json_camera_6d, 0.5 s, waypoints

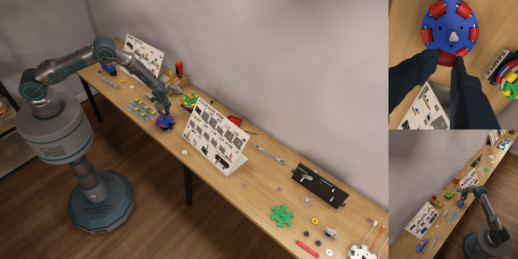R -177 -108 1772, 11 52 85, 53 -75 39, 23. Base. Camera 2235, -1 -64 -77
{"arm": {"position": [-0.177, -0.108, 1.772], "rotation": [-0.842, -0.403, 0.359, 0.528, -0.754, 0.391], "gripper": 0.023}, "base": [0.000, 0.000, 0.000]}

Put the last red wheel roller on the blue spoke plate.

{"arm": {"position": [-0.155, -0.062, 1.805], "rotation": [-0.704, -0.531, 0.471, 0.696, -0.649, 0.308], "gripper": 0.014}, "base": [0.000, 0.000, 0.000]}
